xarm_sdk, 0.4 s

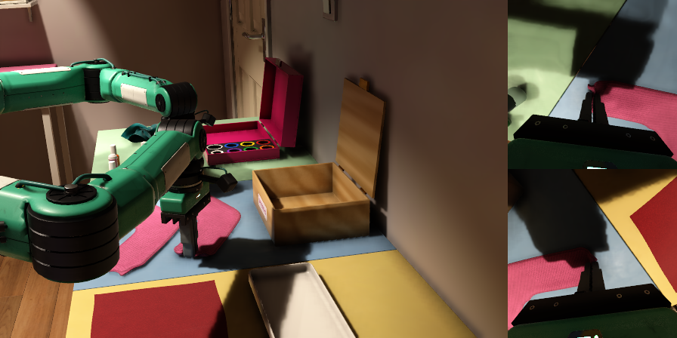R 557 -129 794, 1 0 -100, -48 -87 -1, 2. L 567 188 794, 0 0 -100, 45 -89 0, 4. Base. Camera 512 -1190 1312, 15 93 -33, 98 -17 -4
right.set_servo_cartesian([556.9, -129.1, 794.3, -179.7, -0.4, -29.0])
right.set_gripper_position(18)
left.set_servo_cartesian([567.2, 188.1, 794.4, -179.8, -0.2, 26.6])
left.set_gripper_position(30)
base.move(0.0, 0.0, 0.0)

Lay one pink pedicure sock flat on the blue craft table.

right.set_servo_cartesian([553.6, -128.6, 827.0, -179.8, -0.4, -28.9])
right.set_gripper_position(0)
left.set_servo_cartesian([564.5, 187.0, 827.4, -179.8, -0.2, 26.6])
left.set_gripper_position(48)
base.move(-0.1, 0.0, 0.0)
